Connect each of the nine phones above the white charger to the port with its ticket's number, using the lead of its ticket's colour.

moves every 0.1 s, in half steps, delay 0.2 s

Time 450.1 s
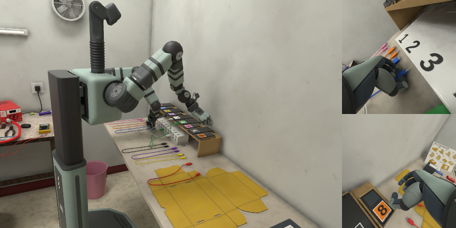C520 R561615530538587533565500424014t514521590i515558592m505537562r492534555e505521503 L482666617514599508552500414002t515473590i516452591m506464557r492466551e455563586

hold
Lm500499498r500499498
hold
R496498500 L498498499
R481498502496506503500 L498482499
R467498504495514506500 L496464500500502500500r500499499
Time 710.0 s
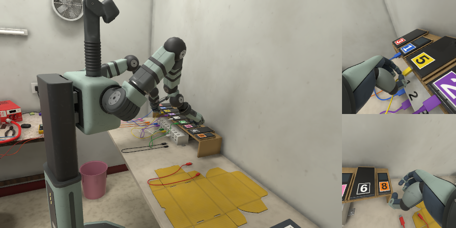C520 R544614528511587549597500477014t514521591i514559592m506536562r492533555e506516476 L493639629542588521545500411000t515468590i516453591m506463563r492466555e448545568

L505498503500490500500
L504500502500490500500
L504498502501492498500
L506498501501492498500
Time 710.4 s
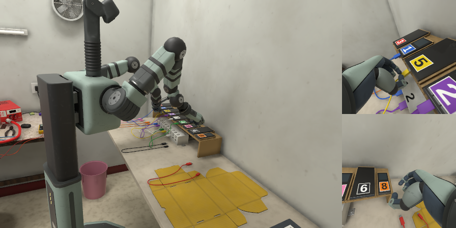C520 R544614528511587549597500477014t514521591i514559592m506536562r492533555e506516476 L494639630540588523551500414000t515468590i516453591m506463563r492466556e450547568

L504498502500490500500
L504498502500490500500
L505498503500492500500
L504500502500494500500
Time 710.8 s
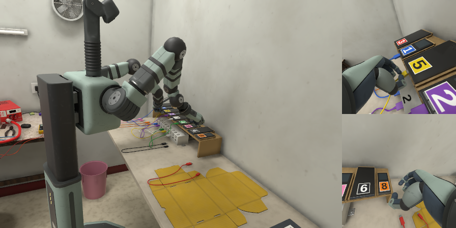C520 R544614528511587549597500477014t514521591i514559592m506536562r492533555e506516476 L496638631539588526557499418000t515468590i516453591m506463563r492466556e451550567

hold
L495498497500502500500
L488498496500510500500
L488498496500512500500
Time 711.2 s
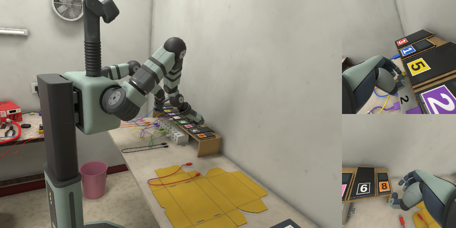C520 R544614528511587549597500477014t514521591i514559592m506536562r492533555e506516476 L497638631538588528560499420000t514468590i516453591m506463563r492466556e453552566

L493498496500508500500
hold
hold
L498498499501504498500t500502500i499498500
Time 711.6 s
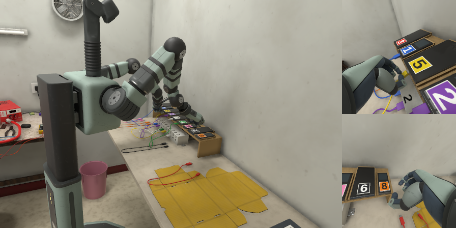C520 R544614528511587549597500477014t514521591i514559592m506536562r492533555e506516476 L495638631540588525554499416000t514468590i516453591m506463563r492466556e451549567

L498496499504506497500t500506500i499494500
Lt500509501i499491500
L498498499501502498500
Lt500505500
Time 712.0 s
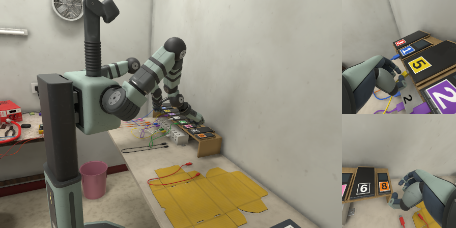C520 R544614528511587549597500477014t514521591i514559592m506536562r492533555e506516476 L495638631541588525552500414002t514471590i515450591m506463563r492466556e450549567

Lt500502500
hold
hold
L498504499501500498500
L498508499
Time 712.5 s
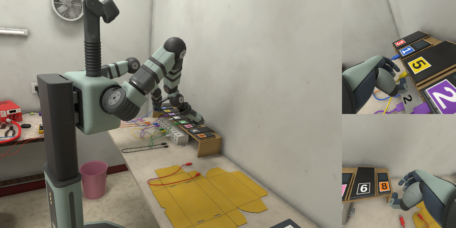C520 R544614528511587549597500477014t514521591i514559592m506536562r492533555e506516476 L495638631542587525551500414011t514478591i515444591m506463563r492466556e450548567

L500510500501500498500
L502508501
L500504500
hold
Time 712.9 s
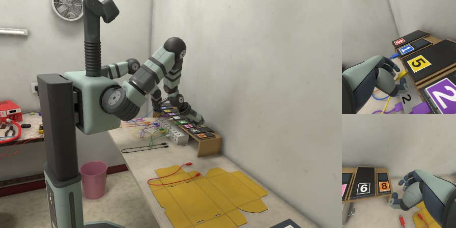C520 R544614528511587549597500477014t514521591i514559592m506536562r492533555e506516476 L496640631543587525551500414011t514478591i515444591m506463563r492466556e451550568

hold
L498500499
L498502499
L498502499
hold
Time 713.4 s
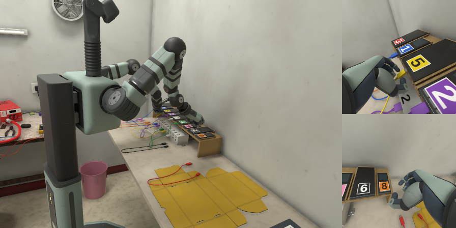C520 R544614528511587549597500477014t514521591i514559592m506536562r492533555e506516476 L496641631543587525551500414011t514478591i515444591m506463563r492466556e451551568

L498500499
Lt500498500i500502500
Lt500495500i500505500
hold
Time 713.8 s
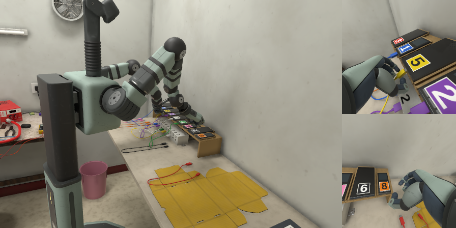C520 R544614528511587549597500477014t514521591i514559592m506536562r492533555e506516476 L496641631543587525551500414011t514478591i515444591m506463563r492466556e451551568

Li500505500
Lt500498500i500505500
Li500505500
Lt500502500i500501500
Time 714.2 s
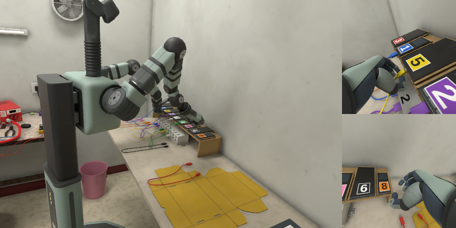C520 R544614528511587549597500477014t514521591i514559592m506536562r492533555e506516476 L496641631543587525551500414004t514473591i515449592m506463563r492466556e451551568

Lt500500498i500502498m500500499r500500499
Lt501497497i501504497m500500497r500500497
hold
Lt501496499i501505499m500500497
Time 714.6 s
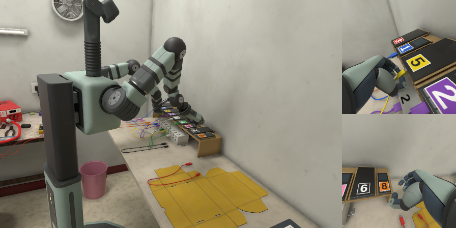C520 R544614528511587549597500477014t514521591i514559592m506536562r492533555e506516476 L496641631543587525551500414004t514474590i515451591m506463562r492466555e451551568

Lm500500497r500500498
Lt500496499r500500498
Lt500495499i501505498m500500497r500500498
Lr500500498
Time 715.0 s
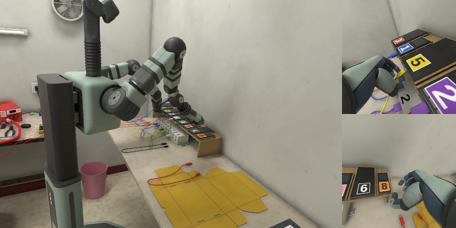C520 R544614528511587549597500477014t514521591i514559592m506536562r492533555e506516476 L496641631543587525551500414003t515473590i516452592m506463558r492466552e451551568

Lt501494498i501506497m500500497r500500498
L498494499496500507500t501491496i501509494r500499498
L498492499495500515500i501510494m500500498r500499498
L498492499494500517500t501490496i502510494m500499498
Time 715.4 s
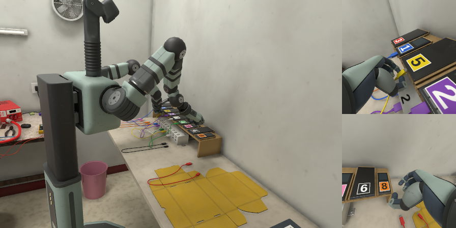C520 R544614528511587549597500477014t514521591i514559592m506536562r492533555e506516476 L496641631542587525551500414002t514472590i516452592m506463555r492466550e451551568

L499492497494500517500r500499499
L500492500493500519500r500499499
L500492500493500519500
L500492500493500519500
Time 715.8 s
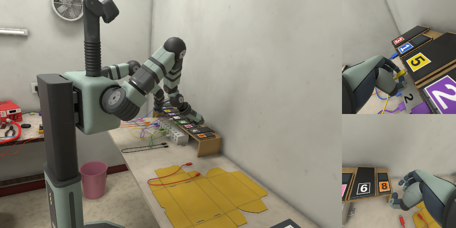C520 R544614528511587549597500477014t514521591i514559592m506536562r492533555e506516476 L495640631530593520551502414002t514472590i515453592m506462553r492465548e452552566

L500492500494500517500
L500494500497500510500
hold
hold
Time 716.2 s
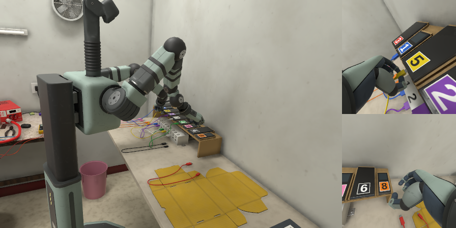C520 R544614528511587549597500477014t514521591i514559592m506536562r492533555e506516476 L495639631518597516551504414002t513472590i515453592m506462553r492464547e454556564

L500498500500500500500t503488495i503512493
L503498499t504481489i504518487m500500501
L503498499502498501500t505477485i505522483
L503498499504498502500
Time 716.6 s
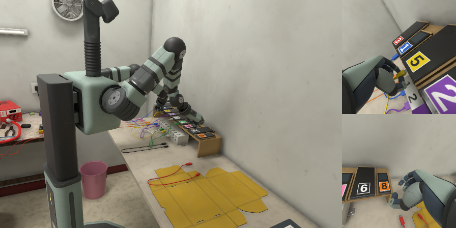C520 R544614528511587549597500477014t514521591i514559592m506536562r492533555e506516476 L495639631517597515551505414001t513471590i515453591m506462553r492464547e455557564

L504498500502498501500i505522482m500500499r500499500
L504498500499498497500
L504498500501498498500
L506498501504498502500
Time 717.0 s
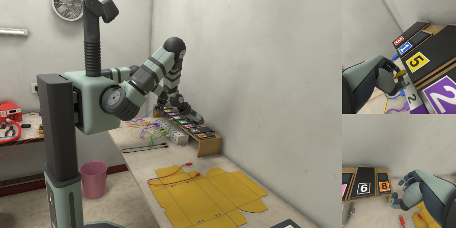C520 R544614528511587549597500477014t514521591i514559592m506536562r492533555e506516476 L495639631516597517553506415000t513470589i516453591m506462553r492464547e456559563

L506498501502498501500
L507498499
L507498499
hold
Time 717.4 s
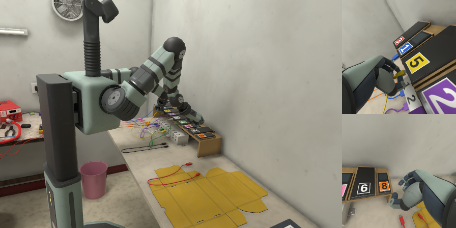C520 R544614528511587549597500477014t514521591i514559592m506536562r492533555e506516476 L495639632516597517554506416000t512469589i516453592m506462553r492463547e456560562

hold
L507498499502496501500
L505498498504490502500t508479487i505523481
L506498496505488503500
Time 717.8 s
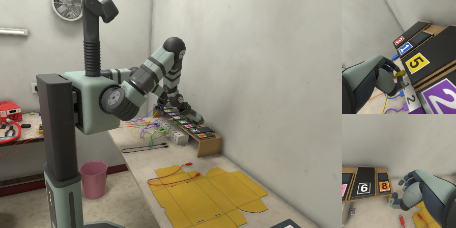C520 R544614528511587549597500477014t514521591i514559592m506536562r492533555e506516476 L495639632515597518555506417000t511469589i516453592m506462553r492463547e456561562

L506498496506490501500
L506498496506492501500
L508496497504492502500
L508496497502494501500
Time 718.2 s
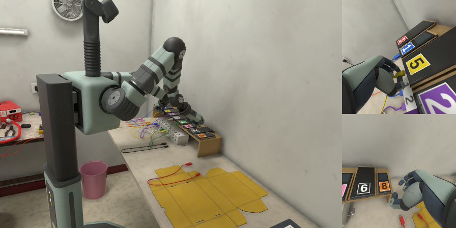C520 R544614528511587549597500477014t514521591i514559592m506536562r492533555e506516476 L496639632512597522562510422000t511469588i516453592m506462553r492463547e458567560

L508498497499498497500
Lt510480488i506523481
hold
hold
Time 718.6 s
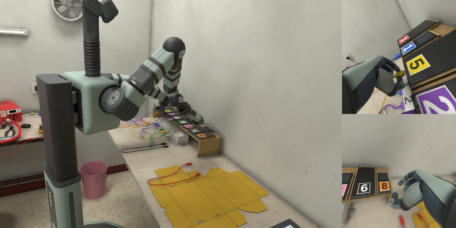C520 R544614528511587549597500477014t514521591i514559592m506536562r492533555e506516476 L496639632512597523565510425000t510469588i516453592m506462553r492463547e458571559

L505496498
L503496499
L501496498
L501496498
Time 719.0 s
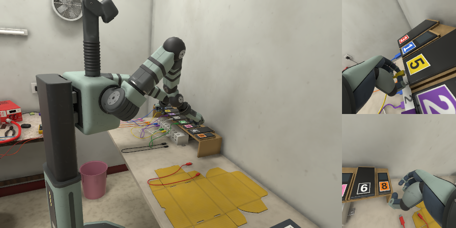C520 R544614528511587549597500477014t514521591i514559592m506536562r492533555e506517476 L496639631512597523565510424000t512469588i515452592m506462553r492463547e458571559

L499496497
hold
hold
hold
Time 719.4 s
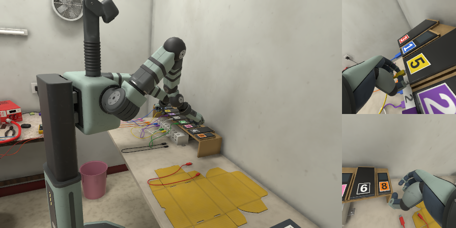C520 R544614528511587549597500477014t514521591i514559592m506536562r492533555e506516476 L496639631512597523564510424000t513470589i515453592m506462553r492463547e458569559

L499496502
hold
L499496502502500501500
L497496501504498502500
L496498500504496502500
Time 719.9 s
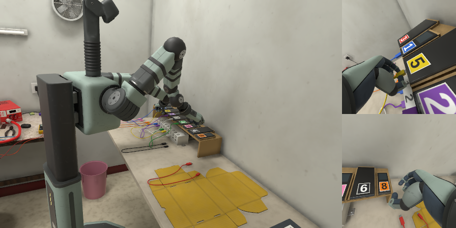C520 R544614528511587549597500477014t514521591i514559592m506536562r492533555e506516476 L496639631512597523564510424000t514470589i515453592m506462553r492463547e458569559

L496498500504496502500
L495496502506496501500
hold
hold
